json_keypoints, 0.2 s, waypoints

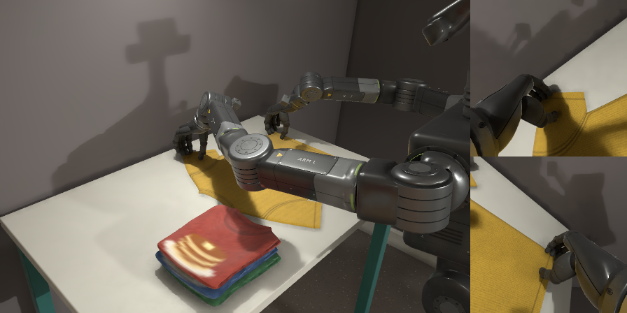R 677 -184 16, 1 0 -100, 100 0 1, 36, tips 15 22 124, 21 72 125, 4 72 125, -12 73 122, -27 75 109. L 758 115 16, 1 0 -100, -100 -1 -1, 36, tips 15 -21 124, 21 -72 125, 4 -73 125, -12 -73 122, -28 -75 109. Base. Camera -116 847 629, 61 -63 -48, -71 -70 3
{"right": {"points": [675.3, -184.6, 136.0, 649.2, -184.3, 15.6, 704.8, -184.3, 16.4], "thumb": [15.1, 21.6, 124.2], "index": [21.0, 72.2, 125.3], "middle": [4.1, 72.1, 125.3], "ring": [-12.4, 72.9, 121.7], "little": [-27.5, 74.8, 109.4]}, "left": {"points": [756.1, 115.4, 135.9, 729.8, 115.3, 15.5, 785.8, 115.7, 16.3], "thumb": [15.1, -21.5, 124.4], "index": [20.9, -72.3, 125.2], "middle": [4.2, -72.6, 125.3], "ring": [-12.4, -72.9, 121.6], "little": [-27.6, -74.6, 109.2]}, "base": [0.0, 0.0, 0.000]}

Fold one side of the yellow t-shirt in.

{"right": {"points": [673.5, -184.7, 133.6, 651.9, -184.7, 13.2, 698.8, -184.7, 13.9], "thumb": [15.1, 26.6, 124.2], "index": [21.0, 67.2, 125.3], "middle": [4.1, 67.1, 125.3], "ring": [-12.4, 67.9, 121.7], "little": [-27.5, 70.8, 109.4]}, "left": {"points": [753.6, 115.5, 132.5, 731.3, 115.5, 12.2, 778.9, 115.9, 12.8], "thumb": [15.1, -26.5, 124.4], "index": [20.9, -68.3, 125.2], "middle": [4.2, -67.6, 125.3], "ring": [-12.4, -67.9, 121.6], "little": [-27.6, -69.6, 109.2]}, "base": [-0.2, -0.2, 0.000]}
